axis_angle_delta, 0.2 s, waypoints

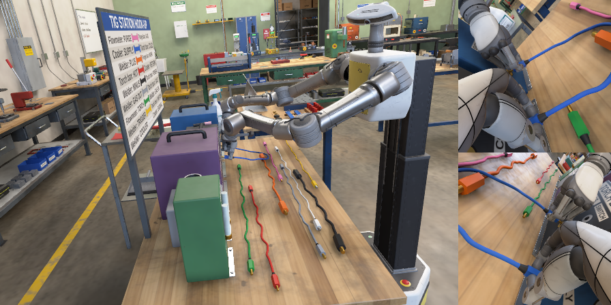R 737 -210 54, 22 0 -97, 4 100 1, 1, tips 18 40 122, 19 65 123, 7 48 68, -11 46 60. L 732 -37 58, 19 0 -98, -7 100 -1, 1, tips 18 -38 122, 19 -63 123, 7 -49 68, -11 -47 60. Base. Camera 748 1433 650, -1 -93 -36, -99 5 -9

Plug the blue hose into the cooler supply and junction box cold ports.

right position: 0.4 0.0 1.0; rotation: -0.44 -0.83 0.36 0.7; gripper: 0.0; thumb: 0.5 3.1 -1.8; index: 0.7 -2.9 -2.0; middle: 0.0 -0.1 0.1; ring: 0.0 0.0 0.0
left position: 0.6 0.0 0.6; rotation: -0.05 -0.50 0.87 0.8; gripper: 0.0; thumb: 0.4 -3.2 -1.7; index: 0.7 2.9 -2.0; middle: 0.0 0.1 0.1; ring: 0.0 0.1 0.0
base: 0.0 0.0 0.0
